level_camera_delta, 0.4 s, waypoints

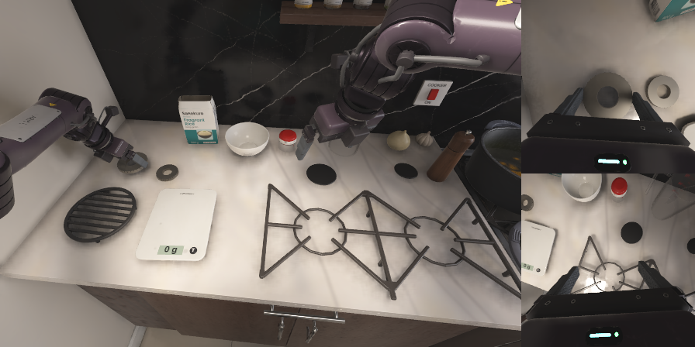R 138 334 400, -12 94 33, 94 0 34, 110. L -416 541 585, 16 91 37, 92 0 -39, 91. Base. Head 0 46. Camera 1487, 0 72 69, 100 0 0

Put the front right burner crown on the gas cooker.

R500500499500500500500 L530428474500500500487 B500500500
